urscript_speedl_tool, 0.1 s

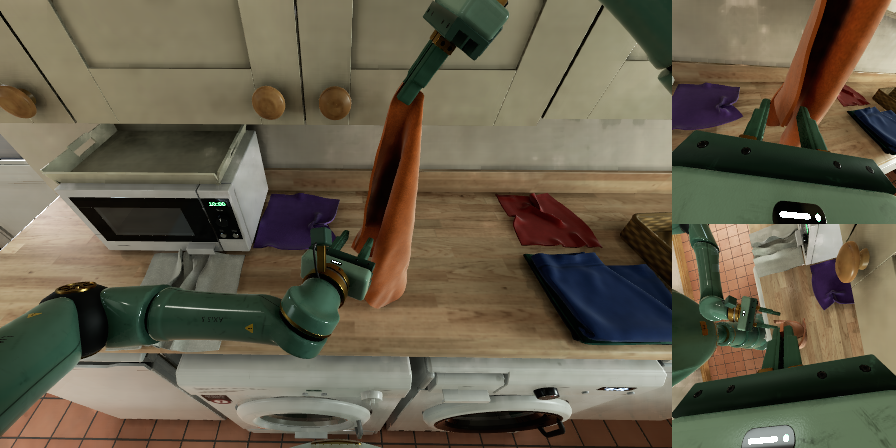R 98 149 398, -49 87 0, 1 1 100, 3. L 39 405 348, 39 26 88, 92 0 -40, 38. Base. Head 0 46. Camera 1605, 0 72 70, 100 0 0

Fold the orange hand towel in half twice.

speedl(in_tool([0.000, 0.000, 0.000, 0.00, 0.00, 0.00]), a=5) # right
rq_move(253) # right
speedl(in_tool([-0.002, 0.000, 0.037, 0.00, 0.00, 0.00]), a=5) # left
rq_move(170) # left
set_base([0.000, 0.000, 0.00])
set_head([0.00, 0.00])
